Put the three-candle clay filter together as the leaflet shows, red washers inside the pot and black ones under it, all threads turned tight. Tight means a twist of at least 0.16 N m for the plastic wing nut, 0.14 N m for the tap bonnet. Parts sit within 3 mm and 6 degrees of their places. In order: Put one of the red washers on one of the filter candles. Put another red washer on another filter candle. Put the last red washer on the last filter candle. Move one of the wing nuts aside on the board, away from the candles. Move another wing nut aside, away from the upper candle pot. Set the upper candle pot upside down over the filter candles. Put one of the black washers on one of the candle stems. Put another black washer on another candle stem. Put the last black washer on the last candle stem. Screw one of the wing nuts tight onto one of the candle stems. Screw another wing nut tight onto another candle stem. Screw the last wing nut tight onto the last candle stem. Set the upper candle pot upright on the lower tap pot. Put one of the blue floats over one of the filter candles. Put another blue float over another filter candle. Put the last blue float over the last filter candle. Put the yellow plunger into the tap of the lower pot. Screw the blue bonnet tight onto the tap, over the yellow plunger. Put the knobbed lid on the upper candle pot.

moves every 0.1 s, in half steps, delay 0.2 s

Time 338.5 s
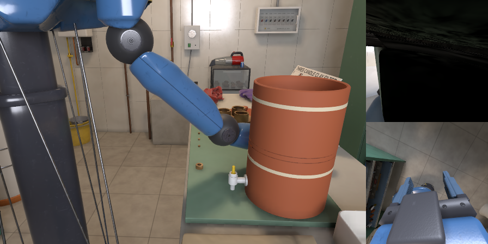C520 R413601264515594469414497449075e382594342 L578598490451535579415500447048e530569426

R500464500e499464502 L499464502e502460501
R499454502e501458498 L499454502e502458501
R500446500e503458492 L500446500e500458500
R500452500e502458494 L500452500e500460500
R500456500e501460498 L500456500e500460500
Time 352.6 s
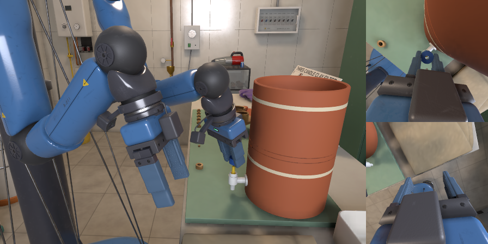C520 R496561338532594487471497404075e420555375 L533578393531593519552500415029e467540444

L497506501501500498500
L499510502
L499512502
L499510502
L500508500
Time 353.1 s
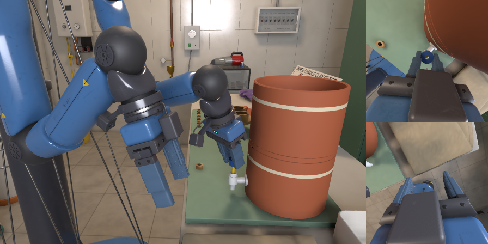C520 R495561338532594487471497404075e420555375 L533580394532593519552500415029e466541444

hold
hold
hold
L500504500
L500508500
L499514502
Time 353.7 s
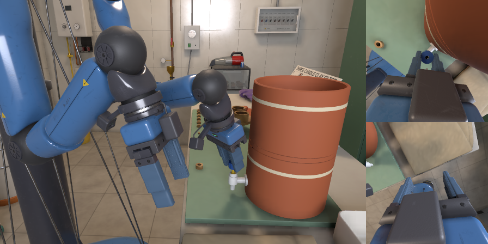C520 R496561338532594487471497404075e420555375 L533581394532593519552500415029e466541445

L499518502
L500518500
L499520502502502501504
L502508501500512500500
L502500501501524498500
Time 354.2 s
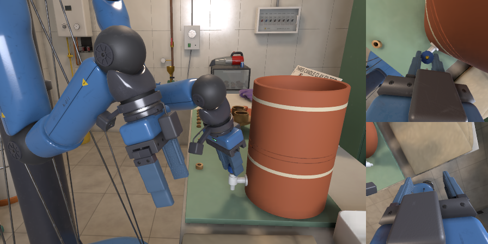C520 R495561338532594487471497404075e420555375 L532585394532593519552500415029e465541445

L502498501501530498500
L502498501500532500500
L502498501500532500500
L502498501501532498500
L503498499501532498500
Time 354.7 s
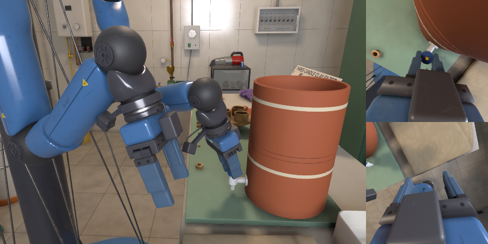C520 R495561338532594487471497404075e420555375 L532586394535593512532500405029e463544449

L503498499500532500500
L503498499500532500500
L503498499501530498500
L503498499501518498500
hold
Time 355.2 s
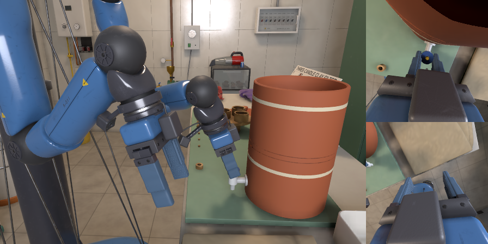C520 R495561338532594487471497404075e420555375 L532586394537593501502500400029e461546454

hold
L503498499500500500510
hold
hold
hold
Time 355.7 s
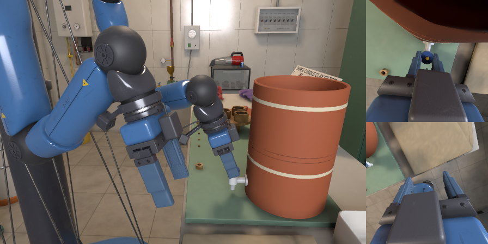C520 R495561338532594487471497404075e420555375 L532586394537593498494500400029e460547455

hold
hold
hold
L497498501501500506500
L497496501501500510500
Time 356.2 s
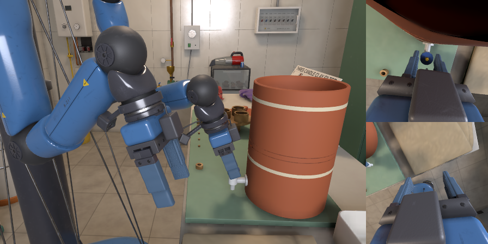C520 R496561338532594487471497404075e420555375 L533586393537593498494500400039e460547455

L500494500501500513500
L498496499498494513500
L497498501489466510500
L499500502481436504500
L500498500479424503500
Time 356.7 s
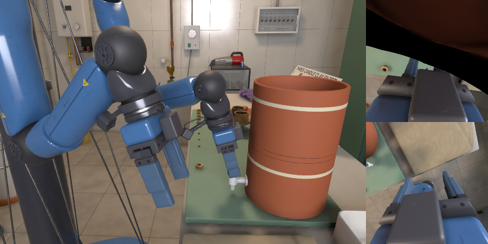C520 R496561338532594487471497404075e420555375 L532586393528596498499498400039e463545453

L500498500477422502500
L500498500478420500500
L500500500477420502500
L500500500477422502500
L500500500480428501500
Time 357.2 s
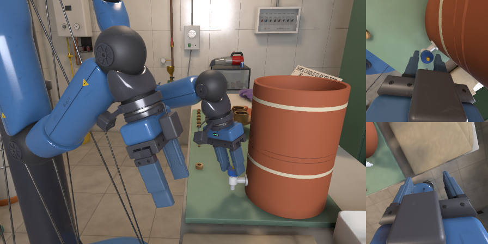C520 R495561338532594487471497404075e420555375 L532585393527596498566480428039e464545453

L500500500487454501500
hold
hold
L500498500500500500488
hold
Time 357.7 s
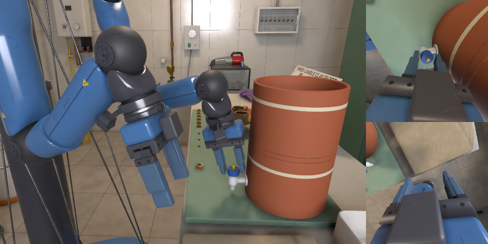C520 R496561338532594487471497404075e420555375 L533585393527596498590474465039e464545452

hold
hold
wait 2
L500500500501508498500
L500500500511540498494
L500500500521572497500
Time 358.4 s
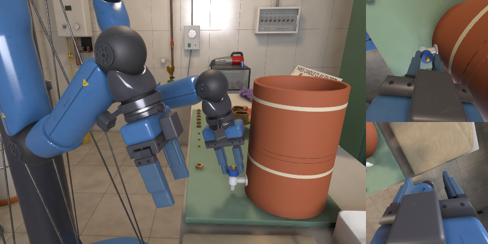C520 R495561338532594487471497404075e420555375 L533585393527596498590474465031e464545452

L500500500525588498500
L500502500526590500500
L500502500526590500500
L500502500527590499500
L500500500525590498500
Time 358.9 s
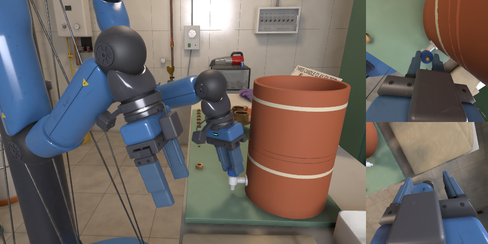C520 R495561339532594487471497404075e420555375 L533585393528596498550484415030e464545453

L500500500525590498500
L500500500525590498500
L500500500527592499500
L500500500527592499500
L500500500528590497500
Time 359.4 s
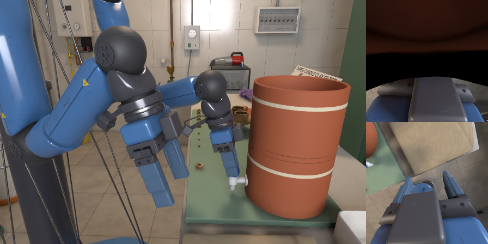C520 R495561339532594487471497404075e420555375 L532586394528596498466508406030e464545453

L498500499528590497500
L498502499525584498510
L498502499516552498508
L498502499506518499500
hold
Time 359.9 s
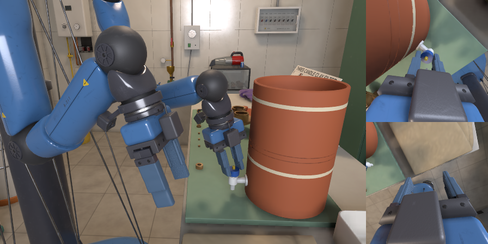C520 R496561339532594487471497404075e420555375 L533585394527596498409525468030e464545453

hold
hold
L502498501498494499500
L502498501488460500500
L500500500478424500500
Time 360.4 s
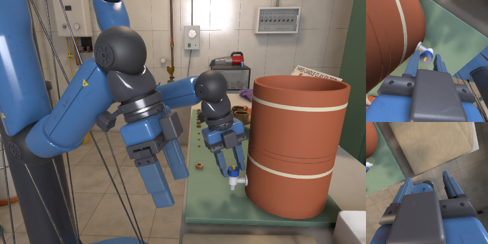C520 R495561338532594487471497404075e420555375 L532586393527596498406526476038e464545453

L500500500475410502500
L500500500475408502500
L500498500473406501500
L499498502473406501500
L499500502473406501500
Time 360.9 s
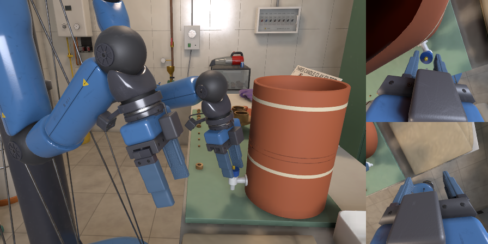C520 R495561338532594487471497404075e420555375 L533586393527596499442516420038e464545452

L500500500473408501500
L500500500473408501500
L500500500473406501500
L500500500473408501500
L500498500473408501500
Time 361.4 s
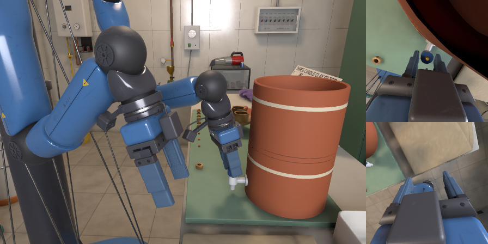C520 R495561338532594487471497404075e420555375 L532586394528596498527491404038e464545453

L500498500473408504500
L500500500473406504500
L500500500473406501500
L498500499474408500500
L498500499473408501500
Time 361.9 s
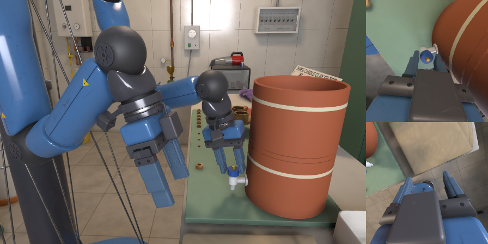C520 R495561338532594487471497404075e420555375 L533586394527596498591474466038e464545452

L500498500475414502500
L499498502484446502500
hold
L500500500500498500500
L500500500500500500488
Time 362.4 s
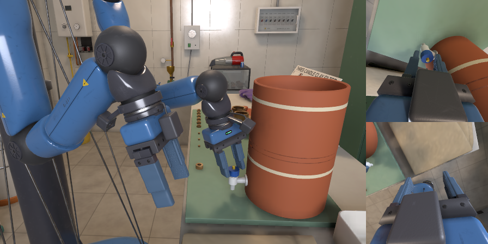C520 R495561338532594487471497404075e420555375 L532585393527596498587476544038e464545453

hold
hold
hold
hold
hold
hold
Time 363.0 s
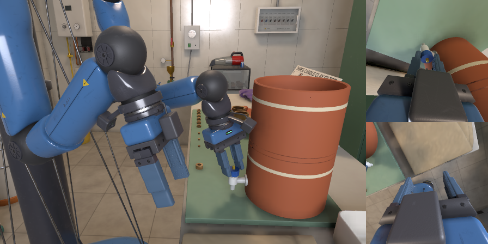C520 R496561338532594487471497404075e420555375 L533586394527596498586477545031e464545453

L498500499500500500494
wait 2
L498500499513540499500
L498500499523582498500
L498500499527594499500
L498500499528596497500
L498500499527598496500
L498500499525596498500
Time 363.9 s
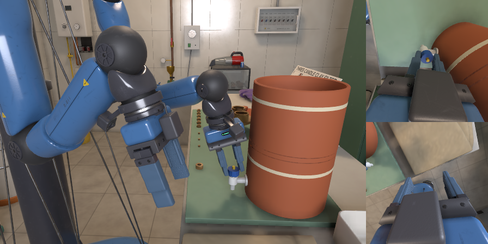C520 R496561339532594487471497404075e420555375 L533585394527596498596473496031e464545452

L498502499527596499500
L498502499527596499500
L500502500527596499500
L500502500529596500500
L500502500530596498500
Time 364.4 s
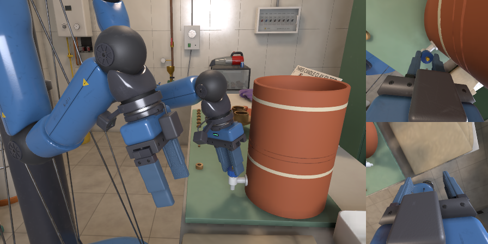C520 R495561339532594487471497404075e420555375 L532585393528596498552483416030e464545453

L500500500528596497500
L500498500525594498500
L500498500527594499500
L500498500528594497500
L498500499528596497500
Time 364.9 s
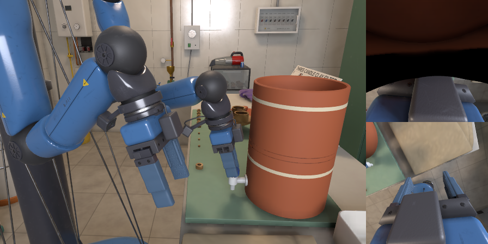C520 R496561339532594487471497404075e420555375 L532586394527596498464508407030e464545453

L498500499528596497500
L498502499528596497500
L498502499528594497500
L500502500528594497500
L500502500528596497500
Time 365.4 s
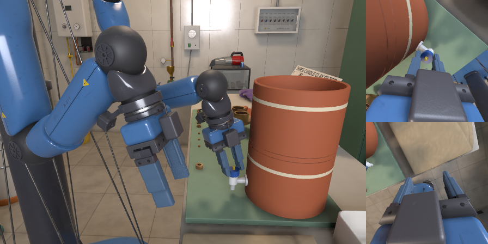C520 R496561339532594487471497404075e420555375 L533585394527596497406526476031e464545453

L500502500527590496510
L500502500516554498507
L500502500504518501500
hold
hold
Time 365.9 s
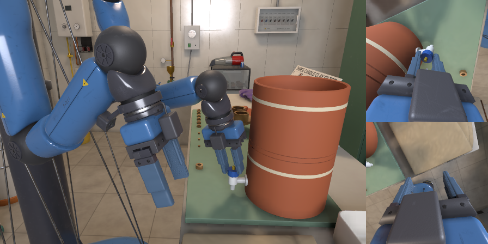C520 R495561338532594487471497404075e420555375 L532585394528596498419524554030e464545453

L500500500
L500500500498492499500
L500500500488460500500
L499498502478424500500
L499498502473408501500
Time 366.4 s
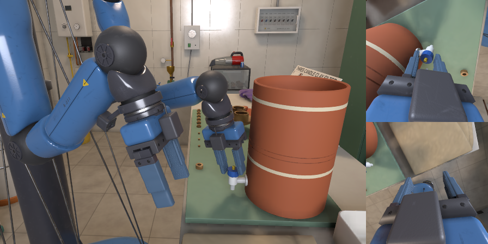C520 R495561338532594487471497404075e420555375 L533586393528596498419524553038e464545453

L500500500472404503500
L500500500473404504500
L500500500475406502500
L500500500473406501500
L500498500473406501500
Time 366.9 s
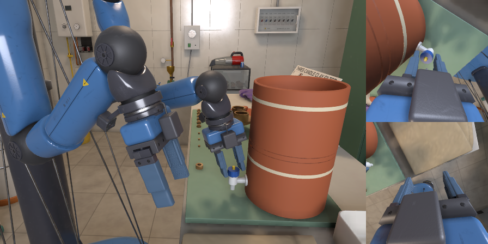C520 R495561338532594487471497404075e420555375 L532586394527596498408525469038e464545453

L500498500473406501500
L500500500473404501500
L500500500473404501500
L498500499473406501500
L498500499473406501500
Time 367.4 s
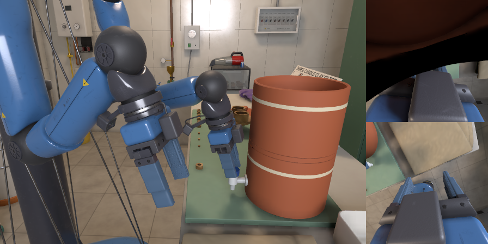C520 R495561338532594487471497404075e420555375 L532586394528596499470507405038e464545453

L500498500472406503500
L500498500472406503500
L499500502473404501500
L499500502473404501500
L500500500473406501500
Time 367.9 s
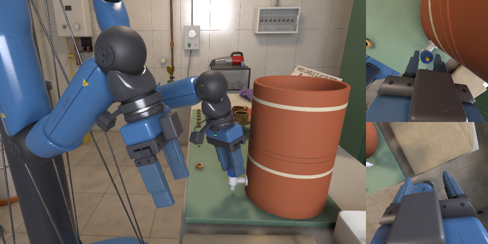C520 R495561338532594487471497404075e420555375 L532586393527596498557482420038e464545453

L500500500473406501500
L500498500473406501500
L500498500473406501500
L500500500475412502500
L500500500484446502500
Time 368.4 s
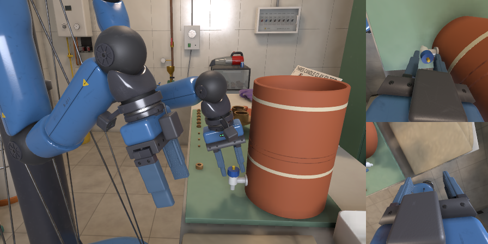C520 R495561338532594487471497404075e420555375 L532586393528596498596472502038e464545453

L500500500494482501500
hold
L500500500500500500489
hold
hold
hold
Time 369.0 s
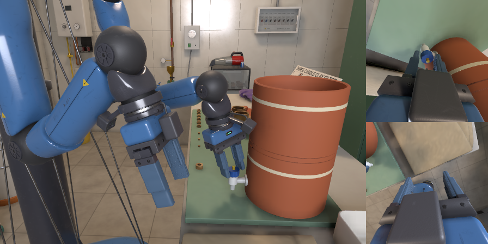C520 R496561338532594487471497404075e420555375 L532586393527596498586477545038e464545453

hold
hold
L498498499500500500494
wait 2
L498498499511540498500
L498498499524582496500
L497500501528596497500
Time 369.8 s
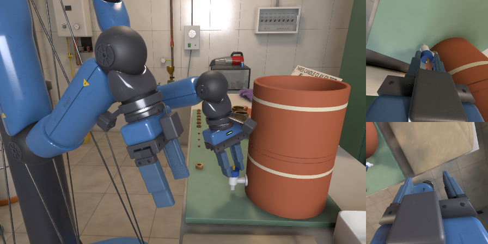C520 R496561339532594487471497404075e420555375 L533586394527596498588476541031e464545453

L499500502528596497500
L499500502527596499500
L500500500527596499500
L500500500527594499500
L500502500527594499500
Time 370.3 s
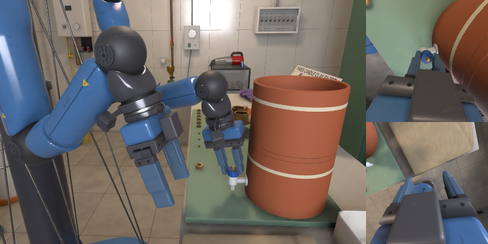C520 R495561338532594487471497404075e420555375 L533586393527596498583476450031e464545453

L500502500527596499500
L500502500527596499500
L500500500527594499500
L500500500528594497500
L500500500528596497500
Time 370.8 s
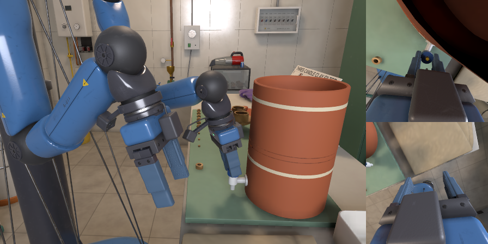C520 R495561338532594487471497404075e420555375 L532586393527596498509496400030e464545453

L500500500527596499500
L500498500527594499500
L500500500528594497500
L498500499528596497500
L498500499528596497500
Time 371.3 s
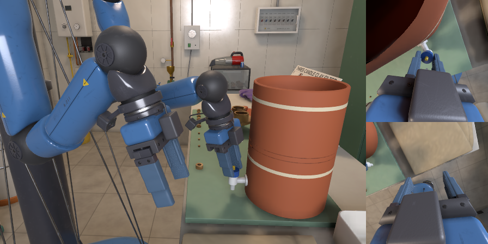C520 R496561339532594487471497404075e420555375 L532586394527596498428519434030e464545453

L498502499528596497500
L498502499528596497500
L498502499528594497500
L498502499525588498510
L498502499516554498508
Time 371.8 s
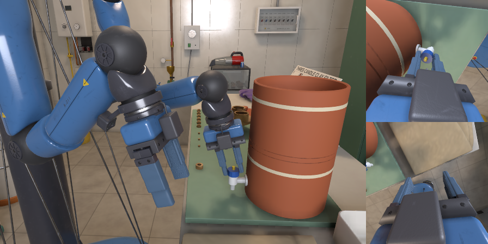C520 R496561339532594487471497404075e420555375 L533586394527596498407527523030e464545453

L498502499504518501500
L498502499500504500500
L502500501498494499500
L502500501488458500500
L500498500477422502500
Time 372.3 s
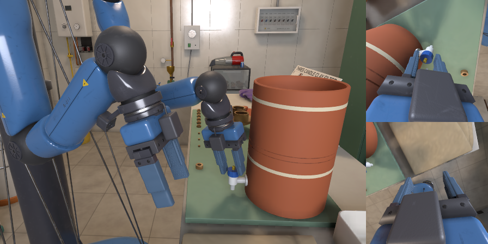C520 R495561338532594487471497404075e420555375 L532586393528596498420524555038e464545453

L500498500473408501500
L500500500473406501500
L499500502472406503500
L500500500472406503500
L500500500475404502500
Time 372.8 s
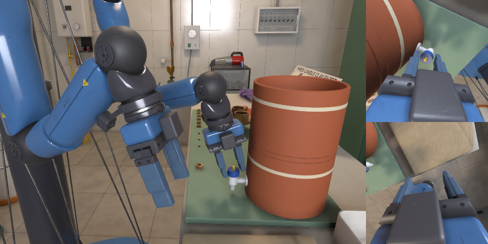C520 R495561338532594487471497404075e420555375 L532586393528596498406527479038e464545453

L500498500475404502500
L500498500473406501500
L500500500473406501500
L499500502473404501500
L499500502473404501500
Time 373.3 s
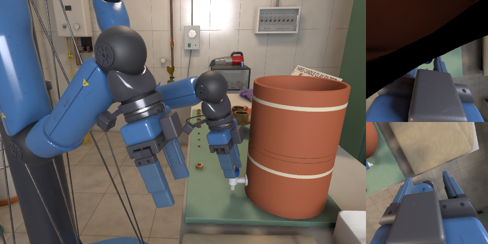C520 R496561338532594487471497404075e420555375 L533586393528596499461510408038e464545452

L500500500473406501500
L500500500473406501500
L500498500472406503500
L498498499472406503500
L500500500473406501500
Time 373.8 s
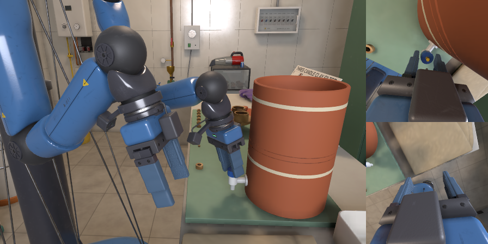C520 R496561338532594487471497404075e420555375 L532586394527596499549485414038e464545453

L500500500473404501500
L500500500473404501500
L500498500473406501500
L498500499473406501500
L500500500475412502500
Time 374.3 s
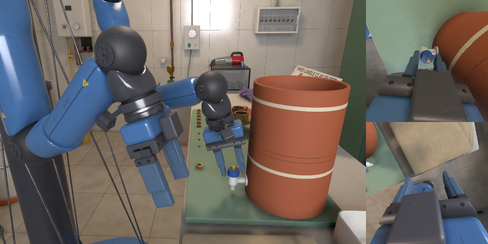C520 R495561338532594487471497404075e420555375 L533586393527596498596473493038e464545453

L500500500484446502500
L500498500496482499500
hold
L499500502500500500488
L499500502
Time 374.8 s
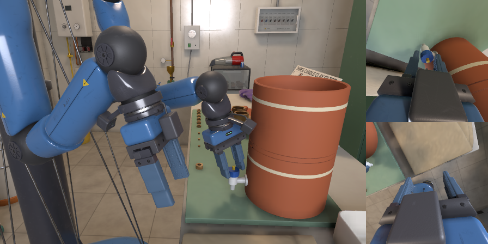C520 R496561338532594487471497404075e420555375 L532586393528596498586476545038e464545453

hold
hold
hold
hold
L498500499502508501495
L498500499512540500500
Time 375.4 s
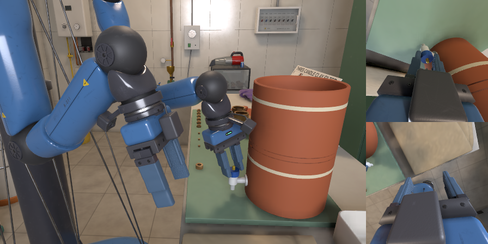C520 R496561339532594487471497404075e420555375 L533586394527596498586476545030e464545453

L498500499523576498500
L498500499527594496500
L498500499527596496500
L498500499527596499500
L498500499527596499500
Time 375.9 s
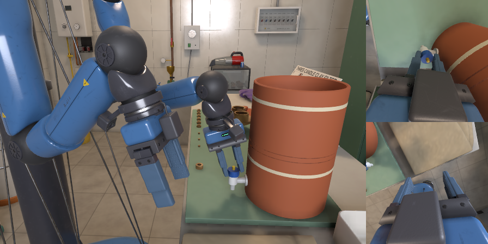C520 R496561339532594487471497404075e420555375 L533586394527596498596473496031e464545453

L498502499527596499500
L498502499527596499500
L498502499527594499500
L500502500527594499500
L500500500527596499500
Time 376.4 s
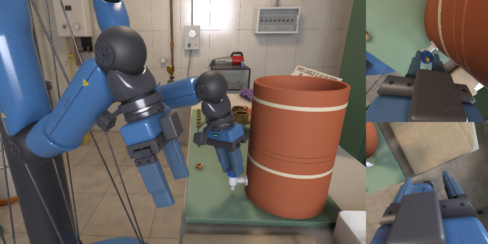C520 R495561339532594487471497404075e420555375 L533586393528596498552484416030e464545453

L500500500525588498500
L500498500516554498500
hold
hold
hold
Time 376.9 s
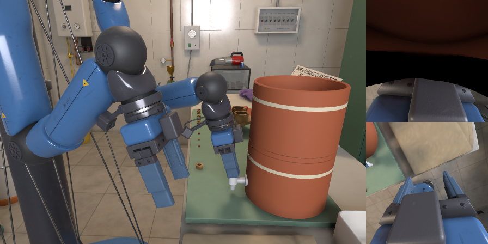C520 R496561338532594487471497404075e420555375 L532586394527596498477504403029e464545453

hold
hold
L498496499
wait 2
L498494499513542499500
L498496499524582496500
L499496497528594497500
L499498497528596497500
